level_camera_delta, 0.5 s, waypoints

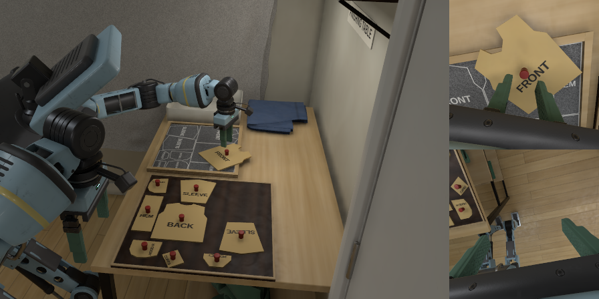R -228 513 564, 0 100 0, -7 0 -100, 110. L 30 731 1317, 4 100 0, -46 2 -89, 36. Base. Camera 809, 2 50 86, 100 -3 0

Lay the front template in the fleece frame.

R500500500 L503541500500500499500 B500500500
